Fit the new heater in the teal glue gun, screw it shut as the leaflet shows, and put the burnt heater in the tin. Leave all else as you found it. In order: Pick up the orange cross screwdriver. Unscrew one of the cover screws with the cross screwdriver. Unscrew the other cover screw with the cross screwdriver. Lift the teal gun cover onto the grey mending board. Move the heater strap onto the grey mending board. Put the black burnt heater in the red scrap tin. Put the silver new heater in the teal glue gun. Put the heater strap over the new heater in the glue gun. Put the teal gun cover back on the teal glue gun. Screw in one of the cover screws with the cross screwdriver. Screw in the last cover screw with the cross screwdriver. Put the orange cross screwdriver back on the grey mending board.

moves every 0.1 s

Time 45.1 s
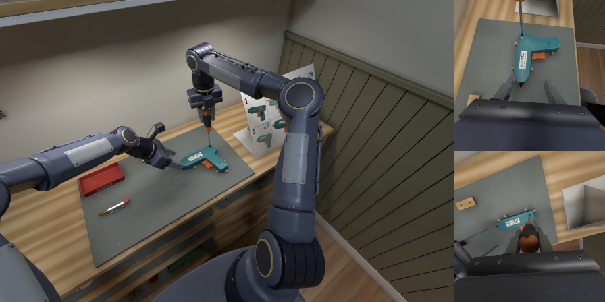C550 R480621394500600500593500536033e541566344 L453647366550580533556500417064e403564279

R500494499500500500500
R501487498500504500500
R502483495500523500500
R504485491500543500500e501490492
R505490489500553500500e503489491
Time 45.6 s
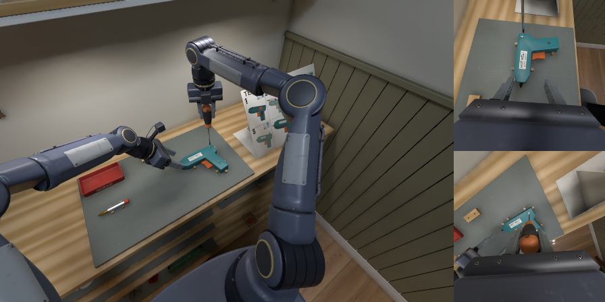C550 R481616392500600500600500504033e541563342 L453646366550580533556500417064e403564279

R505495489500555500500e503488490
R505498489500556500500e502488490
R505499489500557500500
R505499489500556500500
R505499489500557500500
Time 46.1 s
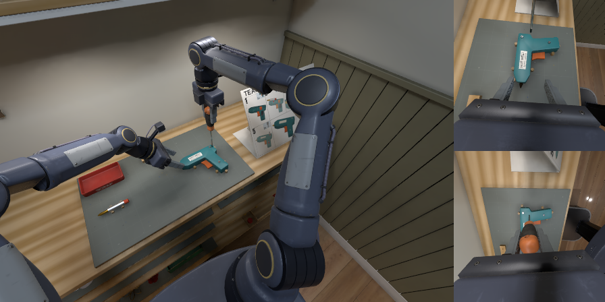C550 R484615387500600500556500417033e543556335 L453646366550580533556500417064e403564279

R505500489499556500500
R505500489499556500500
R505499489500555500500
R505499489500556500500e501490490
R505499489500556500500e501492490
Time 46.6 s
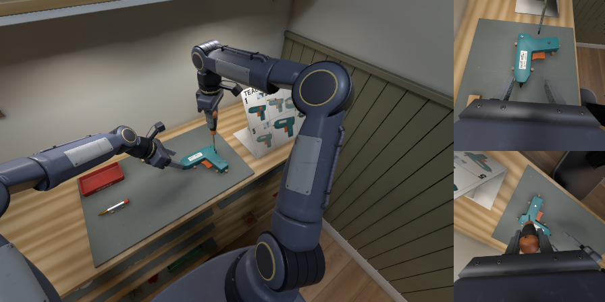C550 R486615382500600500459500409033e544549328 L453646366550580533556500417064e403564279

R506500489500556500500e500491489
R506499488500555500500e499491489
R505499489500557500500
R505499489500556500500
R505500489500555500500
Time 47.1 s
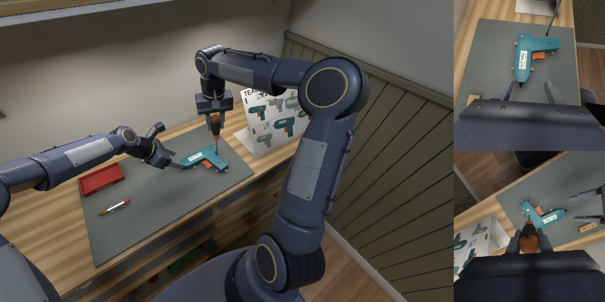C550 R489616377500600500401500488033e544544321 L453646366550580533556500417064e403564279

R505500491500555500500
R504501493500556500500
R502502494500557500500
R501503495500557500500
R501503498500556500500
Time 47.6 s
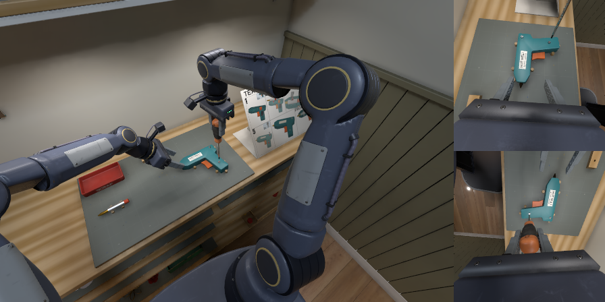C550 R491617374500600500438500578033e542541317 L453646366550580533556500417064e403564279

R501503499500556500500e497499500
R500503499500555500500
R500503498500552500500
R500502498501534500500
R500500499501513500500
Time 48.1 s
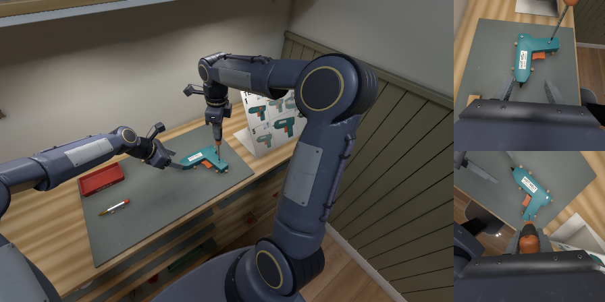C550 R491619374500600500521500598033e540540316 L453647366550580533556500417064e403564279

hold
hold
R501502499
R501504499
R501505499
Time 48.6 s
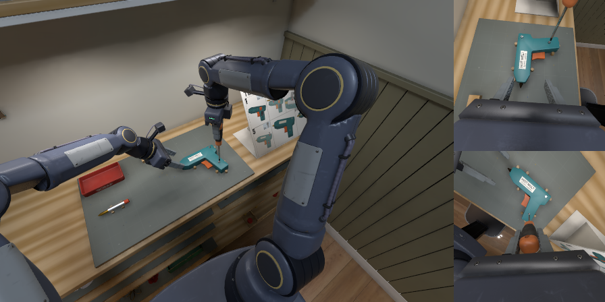C550 R491620374500600500524500597033e540540316 L453647366550580533556500417064e403564279

R500504499
R500504499
R500504499500496500500
R501503499500475500500
R501502499500452499500
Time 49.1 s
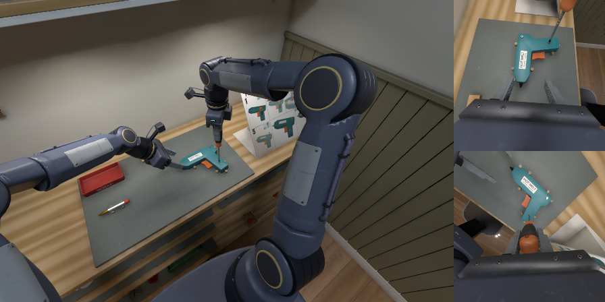C550 R491622374499600500510500599033e540540317 L453647366550580533556500417064e403564279

R501503499500440499500
R501503499500439499500
R501502499500438500500e507507508
R500501499500437500500
R500501499500438499500
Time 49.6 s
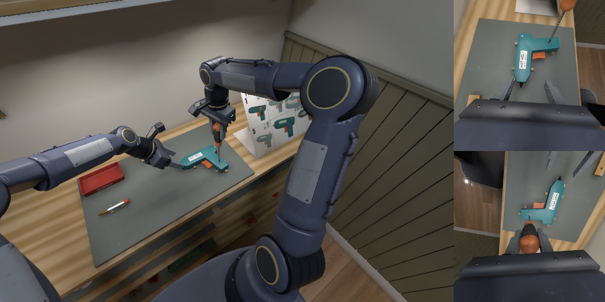C550 R491622374499600500416499554033e544542319 L453646366550580533556500417064e403564279

R500501499500438499500
R500501499500439500500
R500501499500438500500
R500501499501438500500e507507508
R500501499501438500500
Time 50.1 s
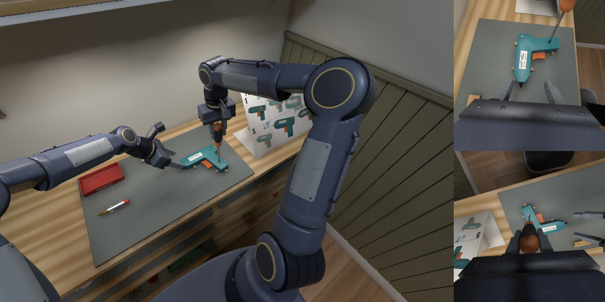C550 R491622374500600500415500448033e547545322 L453646366550580533556500417064e403564279

R500501499500439500500
R500501499500438500500
R500501498501437500500
R500502498501438500500e508508508
R500502498500437500500
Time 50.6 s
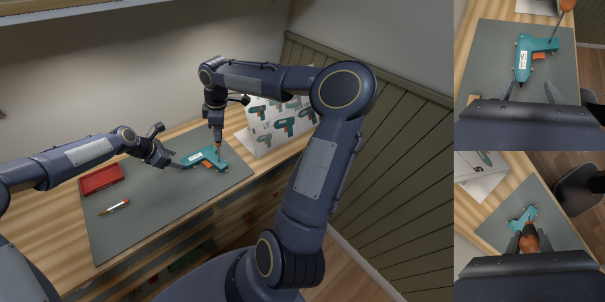C550 R491622374500600500510500400033e550548325 L453646366550580533556500417064e403564279

R501501499500438500500
R501502499500439500500
R501502498500438500500
R501502499500437500500e509512511
R501501499500443500500
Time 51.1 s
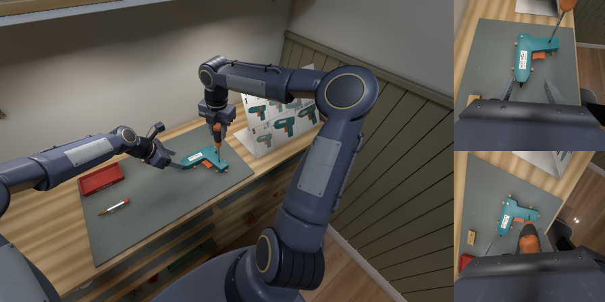C550 R491622374500600500594500465033e554552328 L453646366550580533556500417064e403564279

R501499499500466500500
R500496498500495500500
R500496498500525500500
R499497499500548499500
R499498499500558499500
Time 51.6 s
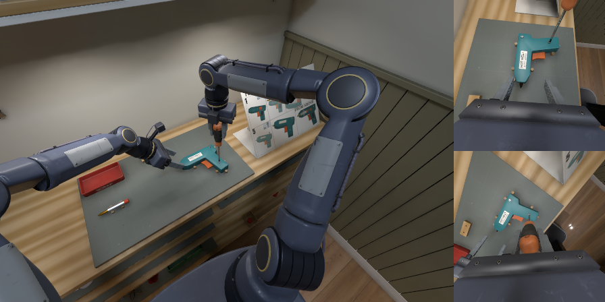C550 R491621374500600500591500459033e554551328 L453646366550580533556500417064e403564279

R499498499500560500500e493494495
R500499499500560500500
R500499499500560500500
R500498499500561500500
R500499499500562500500
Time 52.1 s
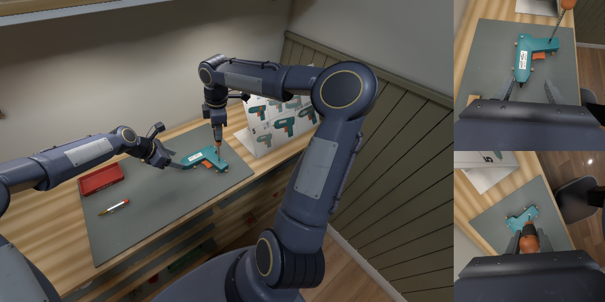C550 R491621374500600500505500400033e550547324 L453646366550580533556500417064e403564279

R500499499500561500500
R500499499500560500500e494496498
R500499499500561500500
R500499499500561500500
R500499499500562500500
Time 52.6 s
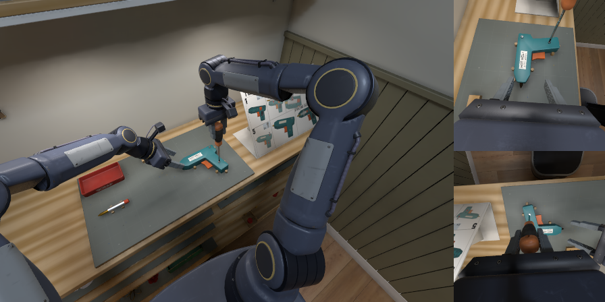C550 R491621374500600500413500451033e547544321 L453647366550580533556500417064e403564279

R500499499500561500500
R500499499500561500500
R500498498500561500500e495498498
R500498498500562500500
R501499498500562500500
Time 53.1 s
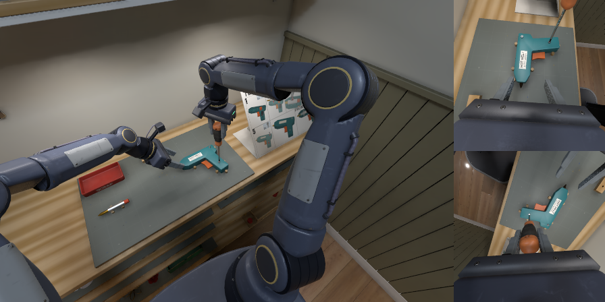C550 R491621374500600500417500556033e544542319 L453647366550580533556500417064e403564279

R500499499500562500500
R500499499500561500500
R500499499500561500500
R500500498500557500500
R500502498500537500500
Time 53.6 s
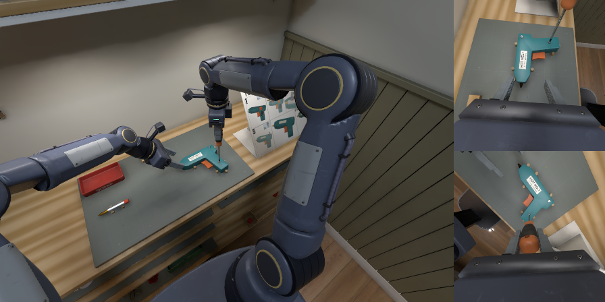C550 R491621374500600500511500599033e540540316 L453647366550580533556500417064e403564279

R500503498500510500500
R501503499500478500500
R501502499500452500500e506505507
R501502499500440500500
R500502499500438499500
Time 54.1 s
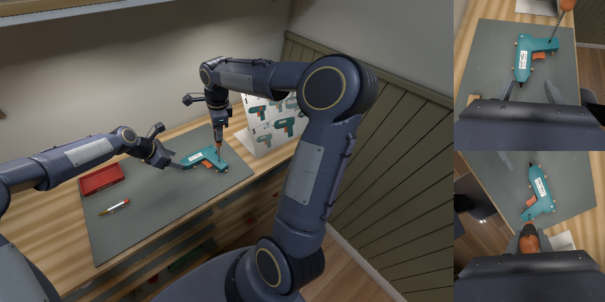C550 R491622374499600500468500595033e542541318 L453647366550580533556500417064e403564279

R500502499500437499500
R500502500500437500500
R501502500500436500500
R500502499500438500500e507507508
R500502499501438500500
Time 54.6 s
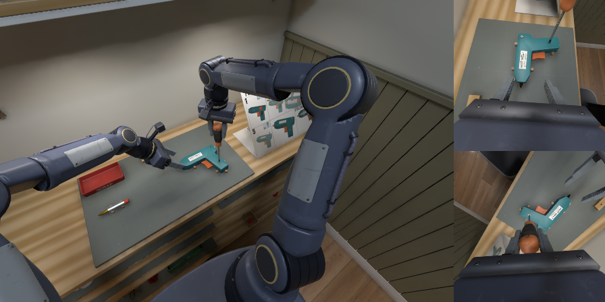C550 R491622374500600500401500514033e545543320 L453646366550580533556500417064e403564279

R500502499500436500500
R500502499500437500500
R500502499500437500500
R500502499500437500500e508507508
R500502499500438500500
